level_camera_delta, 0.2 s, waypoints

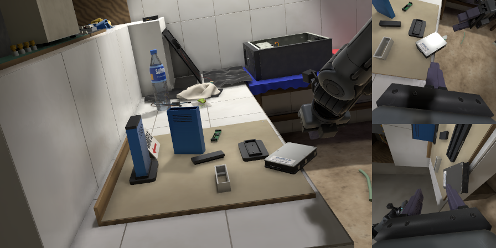R 349 389 1039, -88 25 -40, 10 93 35, 58. L 264 351 809, 1 69 73, 100 0 -1, 0. Base. Camera 529, -5 33 94, 99 16 0

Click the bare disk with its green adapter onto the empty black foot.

R510522494491515504500 L500500500500500500501 B500500500
